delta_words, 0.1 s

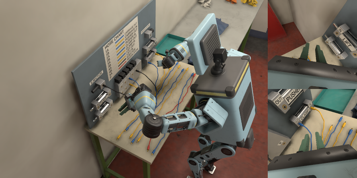R 150 1330 1549, -17 66 73, 98 5 19, 22. L -151 1250 1000, -73 65 -23, -30 0 95, 22. Base. Camera 1489, -4 72 69, 100 6 0

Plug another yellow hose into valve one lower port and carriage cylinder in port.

R right 20 down 11 away 24 cw 10 tipright 1 L right 5 down 34 near 7 tipnear 1 ccw 10 B500500500
